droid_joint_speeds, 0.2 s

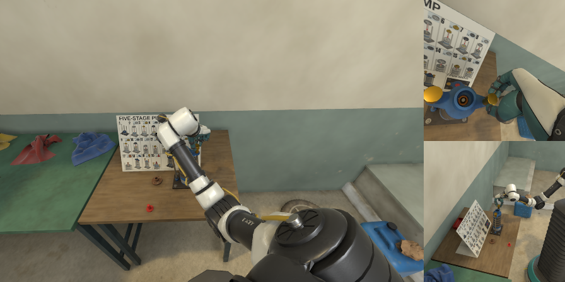R joints 31 11 92 -22 -102 51, 519 -385 244, 1 2 -100, 45 -89 -1, 19, tips 14 28 124, 24 63 125, 6 63 124, -10 43 56, -22 42 51. Torso joints 444. Base. Head -42 41. Camera 55 -60 756, 57 -50 -65, -67 -75 0

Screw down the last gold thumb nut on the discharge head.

[0.40, -0.18, -0.77, -0.57, -0.45, 1.23, 0.95, 0.000, 0.000, 0.000, 0.000, 0.000, 0.000, 0.000, 0.000, 0.000, 0.000, 0.000, 0.000, 0.000, 0.000, 0.000, 0.000, 0.000, 0.000, 0.00, 0.00, 0.00]
